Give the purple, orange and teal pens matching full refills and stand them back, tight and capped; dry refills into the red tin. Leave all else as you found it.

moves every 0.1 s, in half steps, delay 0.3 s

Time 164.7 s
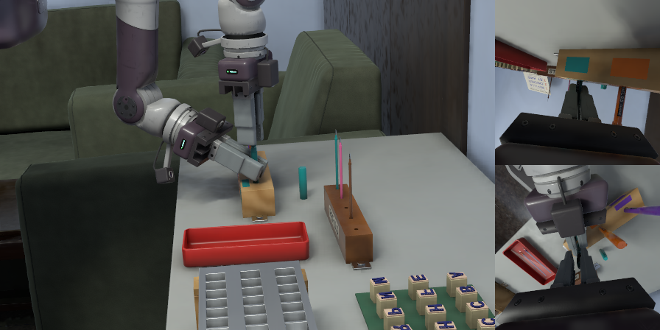C517 R493586559500600500541500591015e468464546 L498597557583542463542500591009e447504579

R518498497
R520498493
R514498493
R498498496
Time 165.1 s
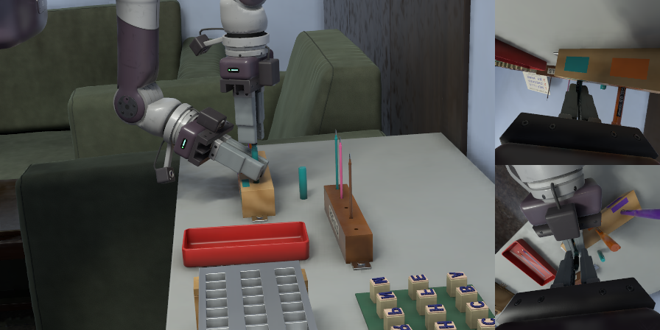C517 R495586560499600499541501591015e469465547 L498597557582542463541501591009e447504580

R484498499
R484498501
hold
hold
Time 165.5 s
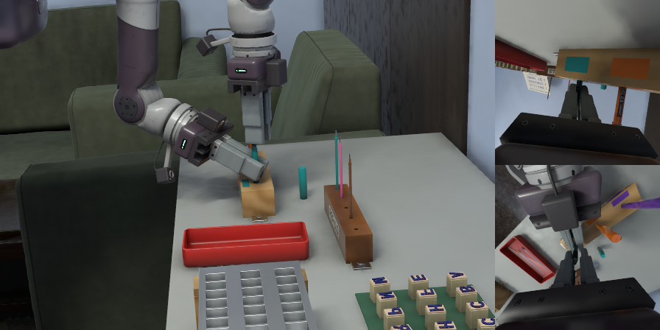C517 R496586559500600500541500591015e469465546 L498597557583542463541500591009e447504580

R498498498500500500485
hold
R498498500
hold
